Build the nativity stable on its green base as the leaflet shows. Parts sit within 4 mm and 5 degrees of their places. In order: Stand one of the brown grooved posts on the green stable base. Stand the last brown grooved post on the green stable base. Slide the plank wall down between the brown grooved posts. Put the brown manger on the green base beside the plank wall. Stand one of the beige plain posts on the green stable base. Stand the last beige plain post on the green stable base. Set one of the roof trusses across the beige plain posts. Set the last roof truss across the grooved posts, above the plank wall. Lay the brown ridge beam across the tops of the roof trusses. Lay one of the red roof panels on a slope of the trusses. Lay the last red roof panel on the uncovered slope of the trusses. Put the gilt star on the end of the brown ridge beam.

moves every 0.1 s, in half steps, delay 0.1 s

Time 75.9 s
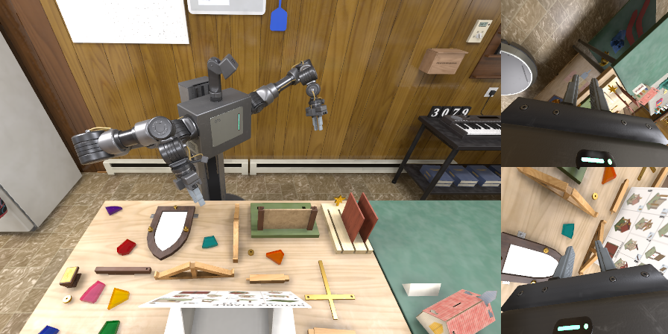C538 R455660400534591477560460431039e373607411 L597659539522591465556459428021e584602624

E498500
E484500
E459500
E428500
E396500
E370500
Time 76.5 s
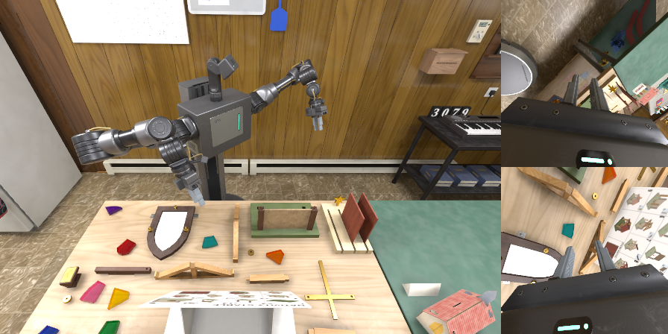C538 R455660400534591477560460431039e373607411 L597659539522591465556459428021e584602623

E350500
E338500
E338500
E345500
E363500
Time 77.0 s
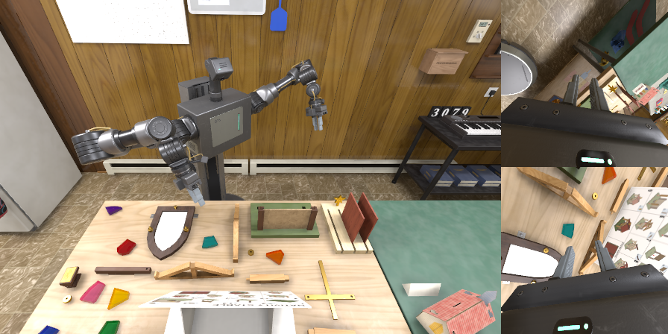C538 R455660400534591477560460431039e373607411 L597659539522591465556459428021e584602623

E388500
E421500
hold
hold
hold
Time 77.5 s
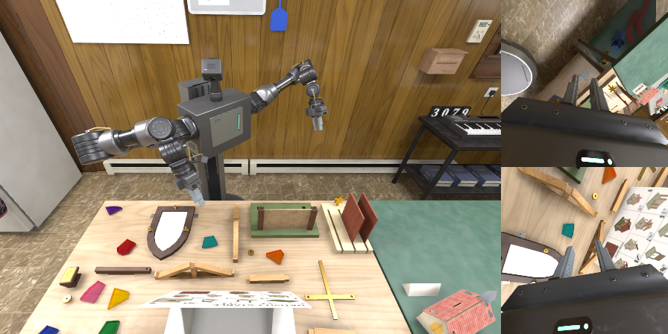C538 R455660400534591477560460431039e373607411 L597659539522591465556459428021e584602624

hold
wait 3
R504496506508500492540
R510492514518500482540e464522509
R512494518528498470540e446544515
R508496520535498463531e434572517
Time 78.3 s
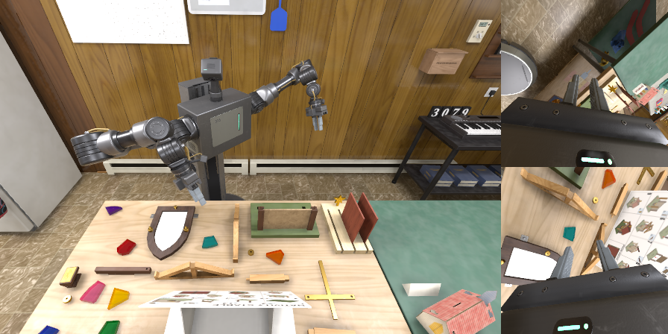C538 R457659402541590484557461428059e368611413 L597659539522591465556459428021e584602623

R498502516539498459500e430604517
R486506510541500457500e428612529
R470508498539500457500
R456510491539502455500
R434514479537504457500
